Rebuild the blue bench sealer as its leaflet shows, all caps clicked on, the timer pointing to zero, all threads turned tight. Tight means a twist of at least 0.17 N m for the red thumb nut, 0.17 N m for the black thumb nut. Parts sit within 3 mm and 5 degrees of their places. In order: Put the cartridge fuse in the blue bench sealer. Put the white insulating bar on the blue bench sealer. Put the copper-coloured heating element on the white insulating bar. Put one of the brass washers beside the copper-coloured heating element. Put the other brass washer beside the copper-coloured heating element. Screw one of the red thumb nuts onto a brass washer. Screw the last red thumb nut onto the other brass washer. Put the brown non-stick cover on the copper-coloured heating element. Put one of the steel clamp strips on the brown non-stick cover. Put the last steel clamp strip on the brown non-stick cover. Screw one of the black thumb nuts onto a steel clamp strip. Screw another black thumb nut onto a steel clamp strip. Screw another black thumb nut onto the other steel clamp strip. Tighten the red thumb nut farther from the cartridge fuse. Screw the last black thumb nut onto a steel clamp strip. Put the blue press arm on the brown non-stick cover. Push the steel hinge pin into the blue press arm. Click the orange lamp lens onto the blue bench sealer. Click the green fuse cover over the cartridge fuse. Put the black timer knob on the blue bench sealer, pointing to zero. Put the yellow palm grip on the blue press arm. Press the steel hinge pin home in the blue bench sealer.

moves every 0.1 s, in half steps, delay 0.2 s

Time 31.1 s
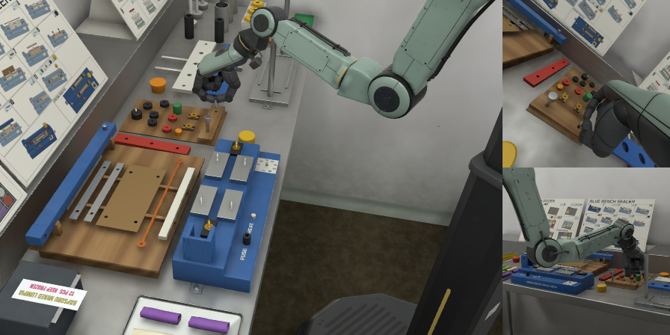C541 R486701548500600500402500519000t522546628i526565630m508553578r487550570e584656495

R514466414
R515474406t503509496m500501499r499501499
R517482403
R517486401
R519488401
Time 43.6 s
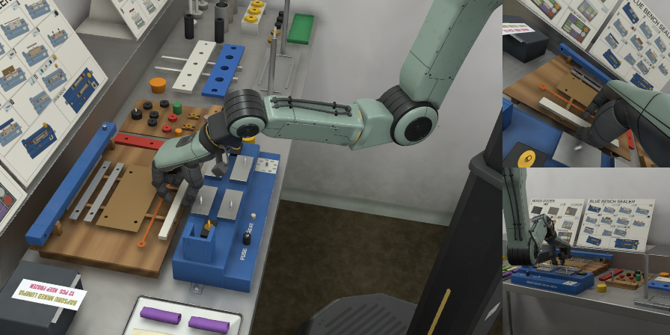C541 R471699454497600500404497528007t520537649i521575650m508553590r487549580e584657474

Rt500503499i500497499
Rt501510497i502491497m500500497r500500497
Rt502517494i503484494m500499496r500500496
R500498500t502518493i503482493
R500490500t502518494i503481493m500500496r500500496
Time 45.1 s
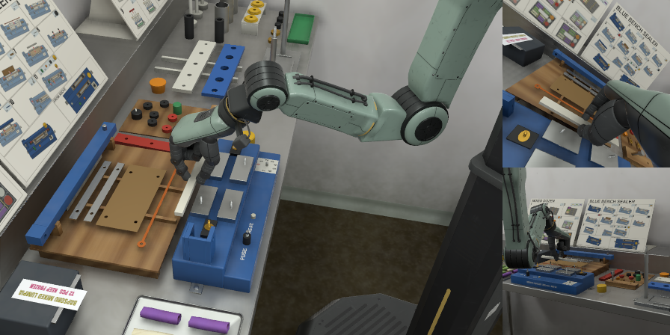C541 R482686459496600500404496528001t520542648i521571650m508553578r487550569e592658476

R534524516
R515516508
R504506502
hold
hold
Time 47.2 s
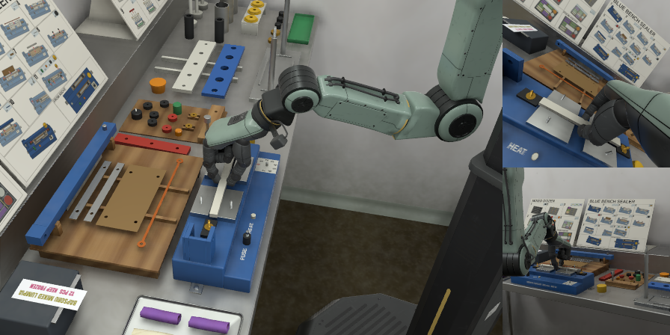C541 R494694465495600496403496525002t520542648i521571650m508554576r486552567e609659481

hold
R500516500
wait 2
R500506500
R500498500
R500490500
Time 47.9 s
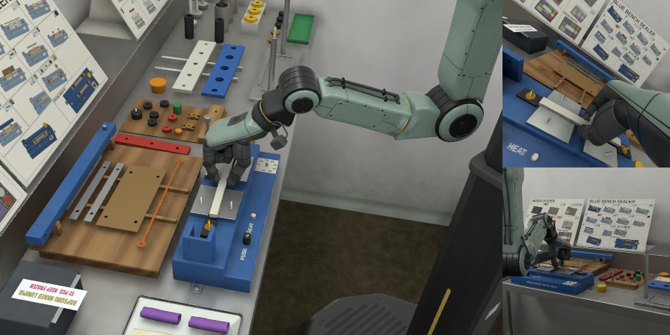C541 R494694465495600496403496525002t520542648i521570650m508554576r486552567e609659481

R502484500
R502486500
hold
hold
hold
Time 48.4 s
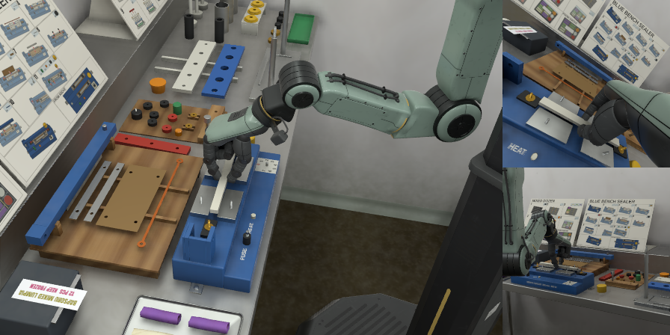C541 R495691465495600496403496525002t520542648i521571650m508554576r486552567e609659481

R498508502494496501500
R500516504490496501500
R500514504492498501500
R498506500
hold
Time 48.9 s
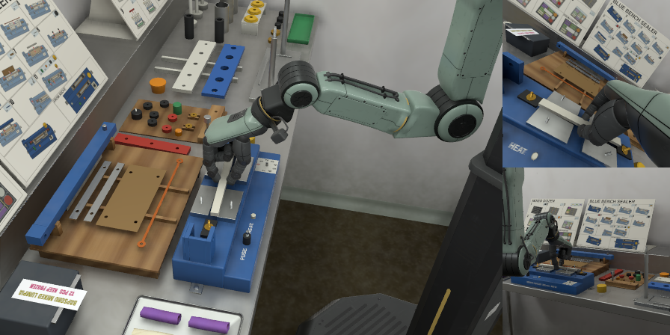C541 R494693465495600492403497523002t520541648i521571650m508554576r486552567e610659480

R498504500
R500504500
R504504500
R506506499
hold
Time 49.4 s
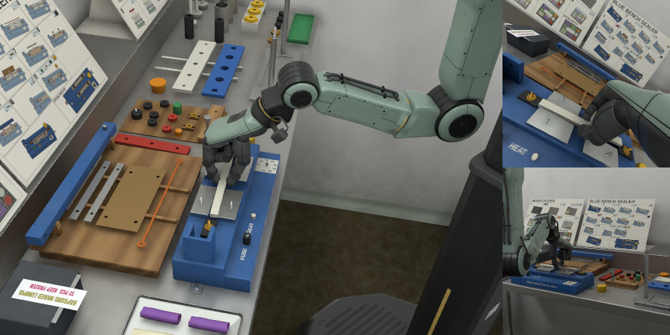C541 R494694465495599491403497523002t520541648i521570650m508554576r486552567e610659480

R502506500
R500508502
R500512502
R500516500
R500516500
hold
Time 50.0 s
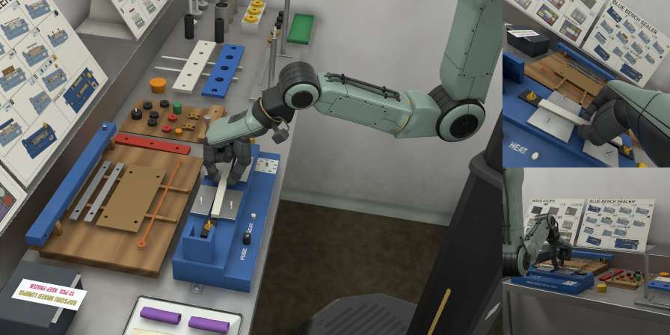C541 R494694465494599491403496523002t520541648i521570650m508554576r486552567e611659481

hold
R500506500
R500498502
R500490500
R500484500
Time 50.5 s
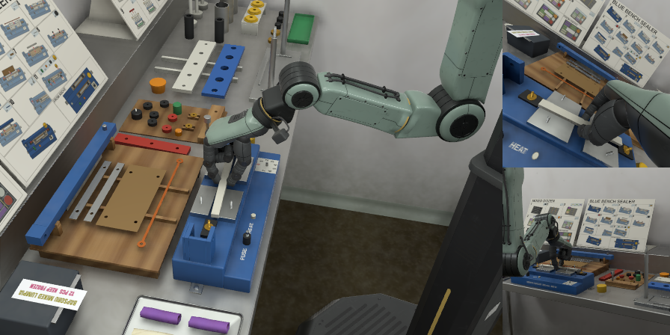C541 R494694465495599491403497523002t520541648i521570650m508554576r486552567e610659481

R502486500
hold
hold
hold
R498508500500502500500
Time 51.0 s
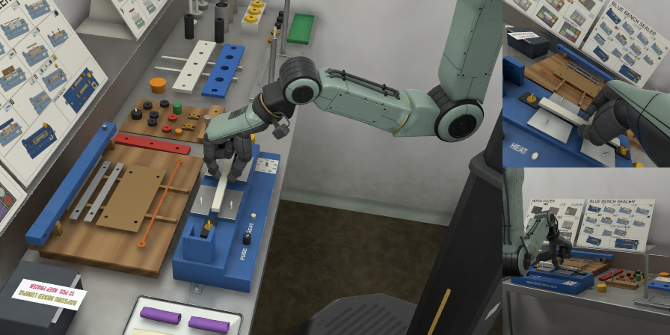C541 R495691465495599491403497523002t520541648i521570650m508554576r486552567e610659480

R500514500502504500500t503518494i503482493
R500512500
R500506500500502500500
hold
R500502500
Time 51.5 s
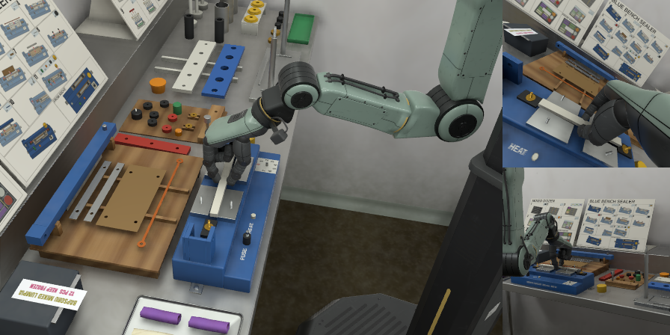C541 R494694465495600492403497524002t520541648i521570650m508554576r486552567e610659481

hold
R502502500
R504504500
hold
R502504500
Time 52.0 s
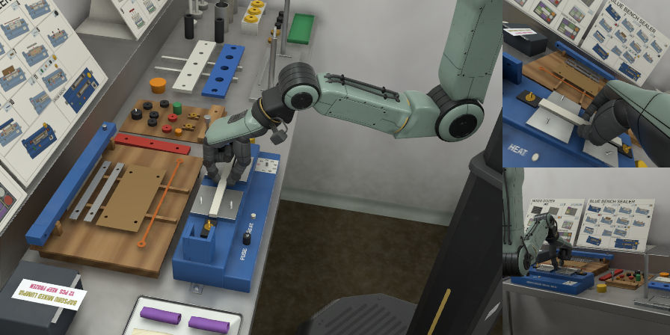C541 R494694465495600492403497525002t520541648i521570650m508554576r486552567e610659481

R500506500
R500510500
R500514500
R500514500
R500514500
hold
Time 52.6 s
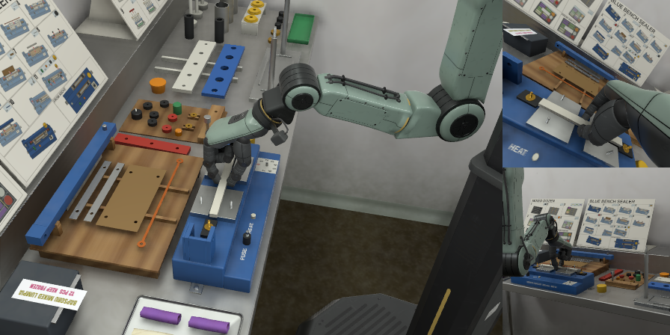C541 R495694465494599492403496525002t520541648i521570650m508554576r486552567e610659481

hold
R500504500
R500496500
R500488500
R500482500
R500486500
hold
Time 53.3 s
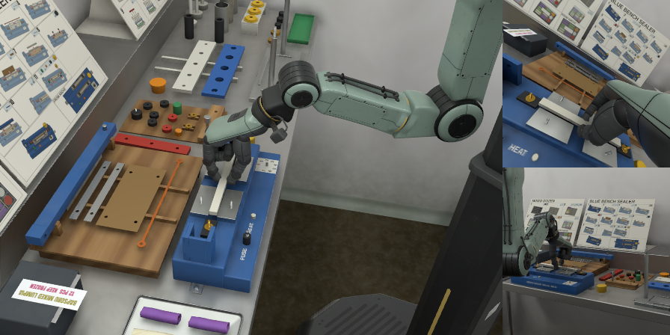C541 R494692465495600492403497525002t520541648i521570650m508554576r486552567e610659481

hold
hold
R500504498504502500500
R500508496510504499500
R500510496508504499500
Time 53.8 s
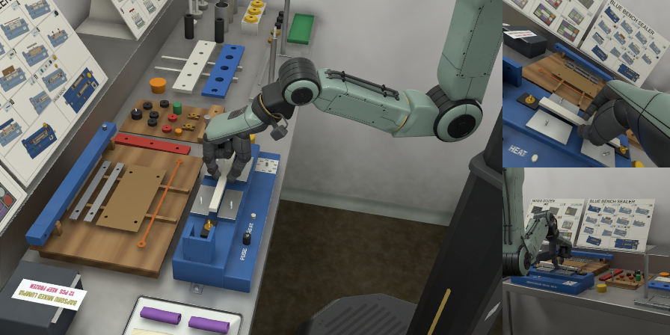C541 R494691465495600492403497525002t520541648i521570650m508554576r486552567e609659480

R498510498504502500500
R498508500
R500504500
R500504500
hold
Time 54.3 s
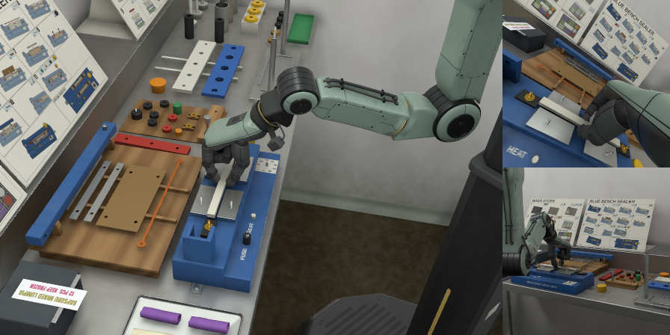C541 R494694464495600497404496527002t520541648i521570650m508554576r486552567e608659480

R502504500
hold
R502506500
hold
hold
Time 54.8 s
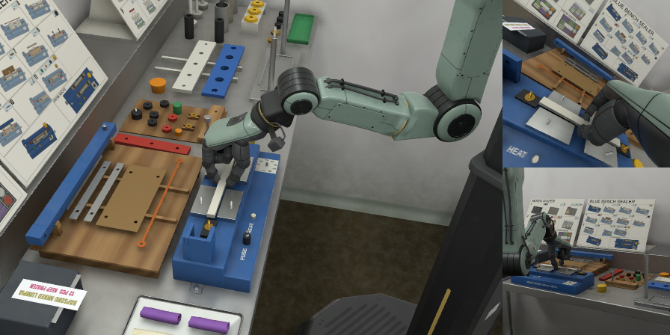C541 R494694464495600497404496527002t520541648i521570650m508554576r486552567e609659481

R500508500
R500512500
R502516502
hold
R500512500
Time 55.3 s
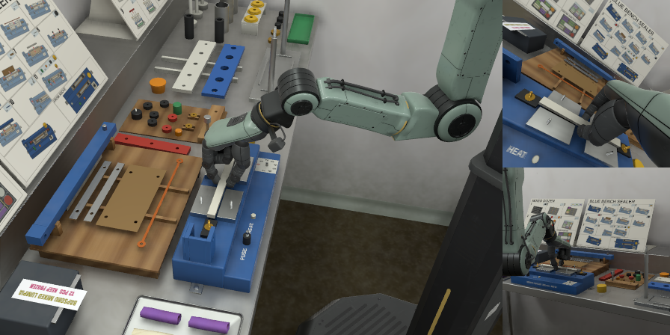C541 R494694464495600497404496527002t520541648i522570650m508554576r486552567e609659481

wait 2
R502508500502500498500
R502502500
hold
R504504502
hold
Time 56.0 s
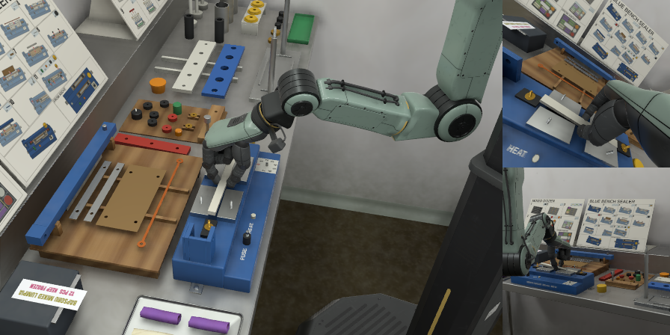C541 R494694464495600498404496527002t520541648i522570649m508554576r486552567e609659481

R502504500
R502504500
R500504500
R500504500
R500504500
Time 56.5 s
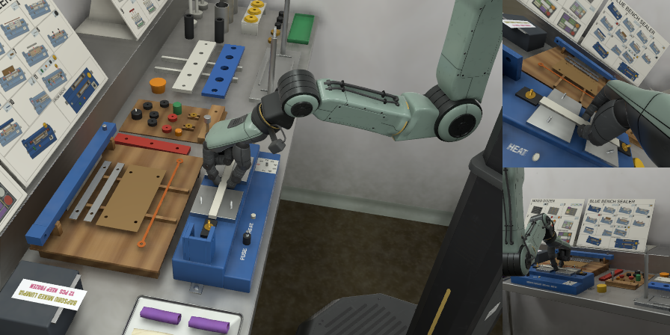C541 R495695465496600498404496527002t520541648i521570650m508554576r486552567e609659481

hold
R500504500
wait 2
R500506500t502509497i502491497
Rt500499500i500499500
Ri500501500
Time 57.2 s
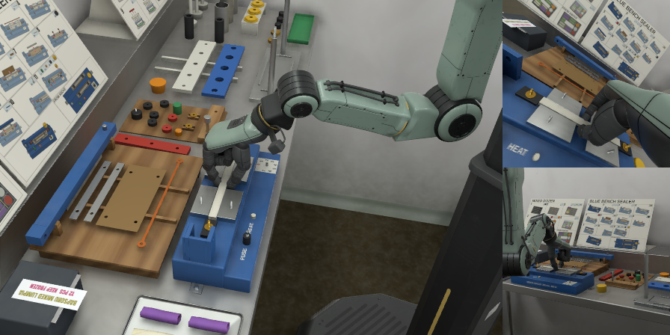C541 R495695465496600498404496527002t520541648i521570650m508554576r486552567e609659481

Rt500499500
Rt500498500i500500499
hold
Rt500494501i499503500
Rt500493501i499503500
